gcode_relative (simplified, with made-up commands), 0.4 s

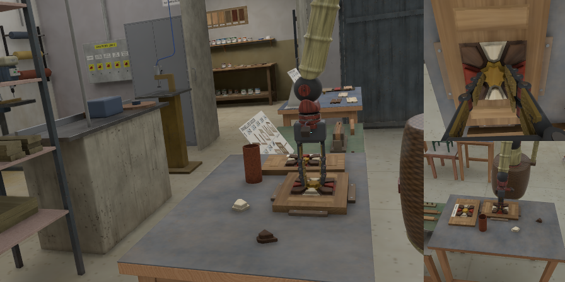R 444 -14 54, 0 0 -100, 99 11 0, 41. Base. Camera 171 1156 469, 45 -86 -22, -89 -44 -11

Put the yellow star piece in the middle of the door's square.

G91 G1 X0.4 Y-0.3 Z0.0 A0.0 B0.0 C0.0 S56.3
